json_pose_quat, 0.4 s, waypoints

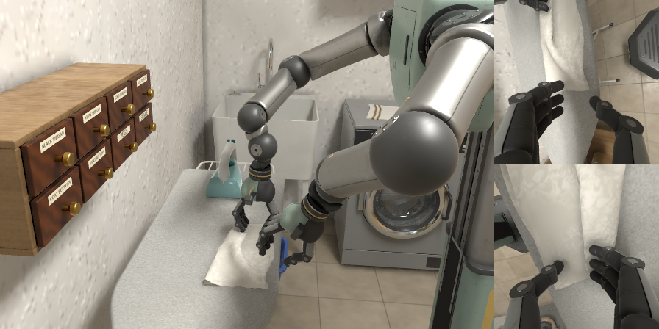R 454 -88 904, 7 -1 -100, 99 -15 7, 39, tips 0 -29 145, 23 28 146, 0 28 147, -23 28 146. L 382 168 981, 45 -27 -85, -83 23 -51, 39, tips 0 29 145, 23 -28 147, 0 -28 146, -23 -28 147. Camera 370 1085 1546, 8 -93 -37, -100 -10 1
{"right": {"position": [0.454, -0.088, 0.904], "rotation": [0.029, 0.757, 0.652, 0.023], "gripper": 0.039, "thumb": [0.000, -0.029, 0.145], "index": [0.023, 0.028, 0.146], "middle": [0.000, 0.028, 0.147], "ring": [-0.023, 0.028, 0.146]}, "left": {"position": [0.382, 0.168, 0.981], "rotation": [0.104, -0.565, 0.779, -0.252], "gripper": 0.039, "thumb": [0.000, 0.029, 0.145], "index": [0.023, -0.028, 0.147], "middle": [0.000, -0.028, 0.146], "ring": [-0.023, -0.028, 0.147]}}

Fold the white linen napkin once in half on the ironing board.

{"right": {"position": [0.453, -0.089, 0.898], "thumb": [0.000, -0.030, 0.145], "index": [0.023, 0.027, 0.146]}, "left": {"rotation": [0.104, -0.565, 0.779, -0.251], "gripper": 0.040, "index": [0.023, -0.027, 0.147], "ring": [-0.023, -0.028, 0.146]}}
